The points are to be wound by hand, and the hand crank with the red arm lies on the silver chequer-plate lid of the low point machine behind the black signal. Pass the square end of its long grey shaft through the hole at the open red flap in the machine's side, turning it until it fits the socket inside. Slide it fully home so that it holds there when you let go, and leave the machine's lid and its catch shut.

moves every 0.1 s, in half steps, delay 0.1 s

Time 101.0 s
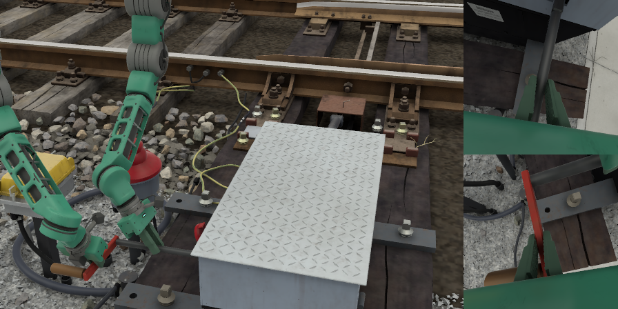C528 R412751568518587546595497469011e350635590 L453749577549586483468500405018e441637660

R510500499 L508500503
R508500501 L507500505
R508500501 L507500505
R506500501 L505500505
R504500501 L503500506
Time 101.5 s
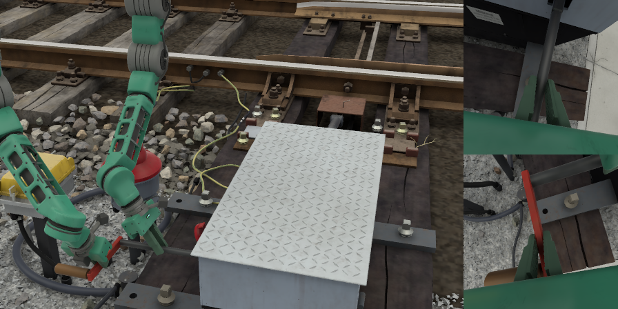C528 R414751568518587546595497468011e350636589 L454750578549585483467500405018e441637660

R510496497 L507498503
R513494492 L512496498
R515494490 L512496496
hold
hold
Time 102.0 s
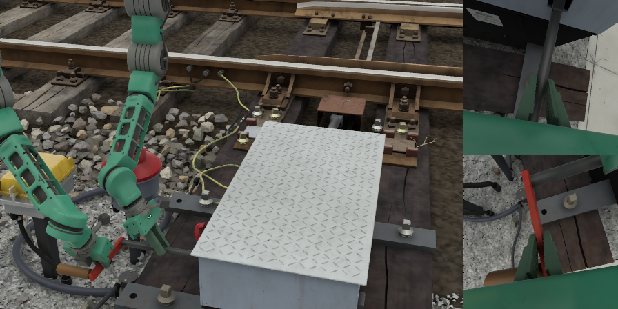C528 R415752568519587546595496468012e351636589 L456750577549585483467500405018e441637660

hold
hold
R510492488 L508494497500502500500
R519488479501498504500 L517492489500500502500
R532484471501496504500 L530490481501498504500
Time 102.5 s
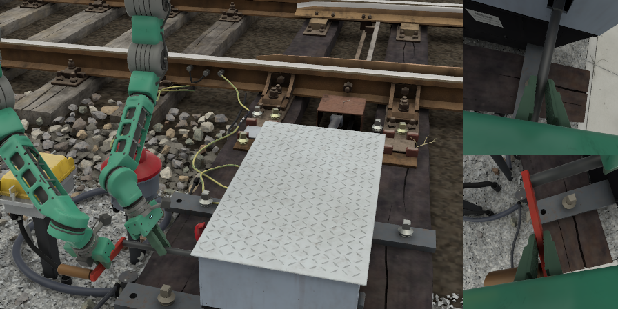C528 R416751568519587546595497468011e352636588 L456750577549586483468500405018e441637660

R542484468501496504500 L537488478501498504500
R544486469501496504500 L541490480500500502500
R543488473 L540492482
R536492481 L534494487500502500500
R530494485 L529494490
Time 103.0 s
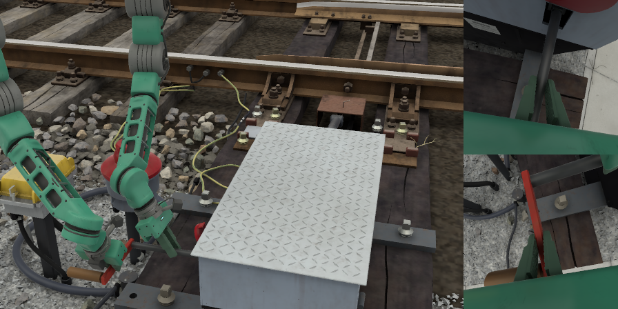C528 R424749562515587547596499472011e359636581 L464749573547587485471500404018e441636657

R525494488 L523496493
R521494491 L519496493
R515496492 L514496496
R517494491 L516496496
hold
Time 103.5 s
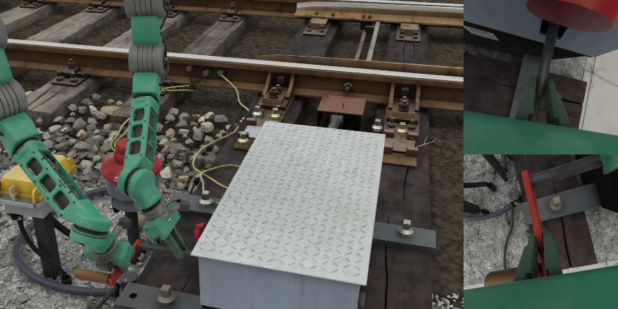C528 R428749560515587547596499472011e363636578 L468749571547587486471500404018e442636656

hold
R511500494498502500500 L510498497500504498500
R506508497498502498535 L506504499497500494529
L504504499
R506502497
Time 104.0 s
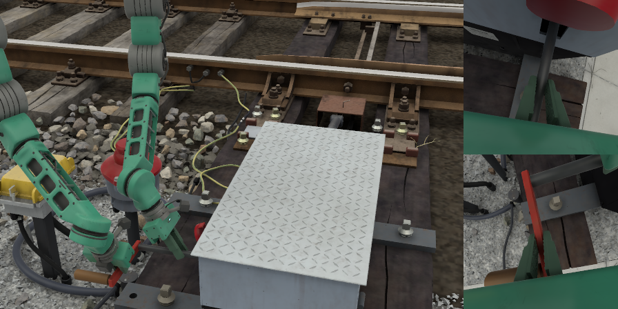C528 R428750560515587547596498472011e363636578 L469749571548586485472500404018e442636655

hold
hold
hold
hold
R494502503500500500500
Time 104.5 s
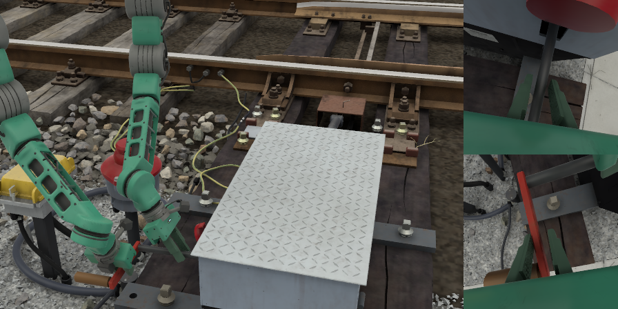C528 R430750560516587546596498471031e363636578 L469749571549586485472499404035e442636655

hold
hold
R500496498 L500496500
R497486494 L494486503
R492470487 L483472507
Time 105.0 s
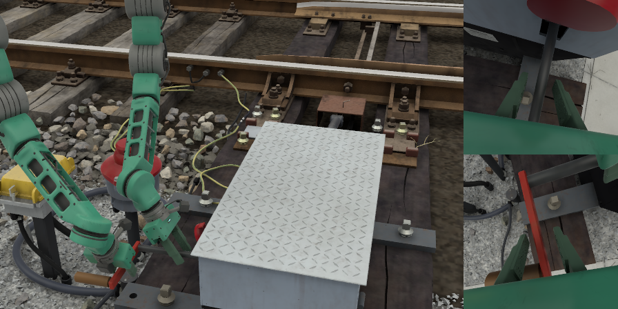C528 R429750560516587546596498471047e363636578 L469749571549586485471499404047e442636655

R486444476 L467446511
R483420464 L455422513
R478404461 L447404514
R475402465 L448402516
R476406471 L452406515
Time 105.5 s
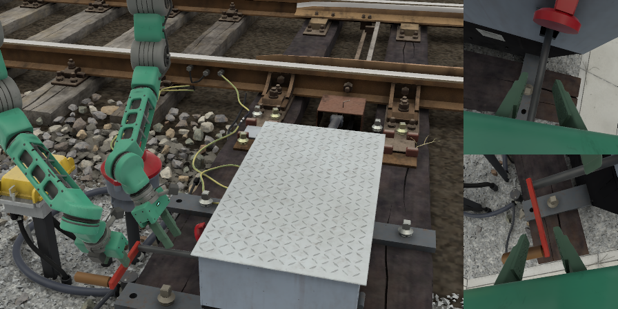C528 R426736554516587546596497471047e357635583 L461735574549586484471499404047e442636666

R478416477 L460418514
R484440484 L471440510
R489462492 L482460505
R495482497
L498494500
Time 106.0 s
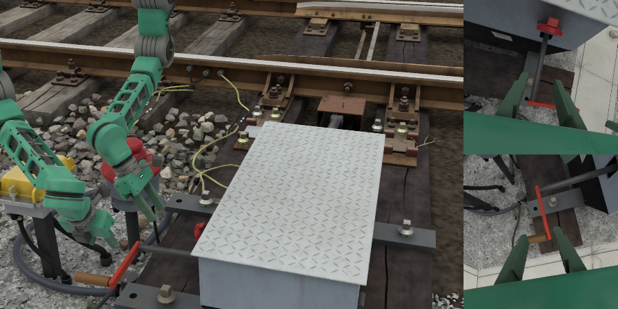C528 R421719549516587546596497471047e353633588 L452718576549586484471499404047e444634674

hold
R500500500
hold
hold
hold
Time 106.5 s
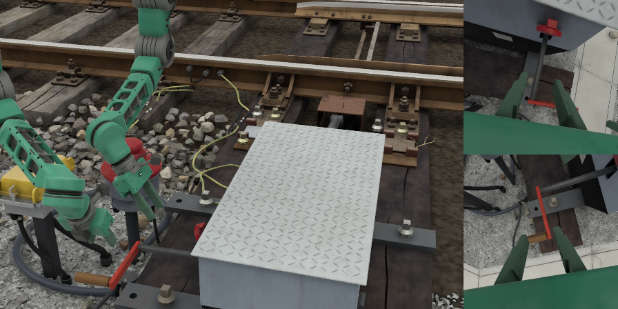C528 R421718548516587546596498471047e353633588 L452717577549586485471499404047e444634674

hold
hold
hold
hold
hold
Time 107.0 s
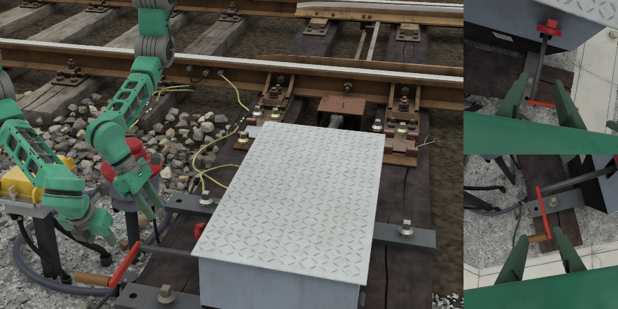C528 R421718548516587546596498471047e353633588 L452717577549586485471499404047e444634673

done
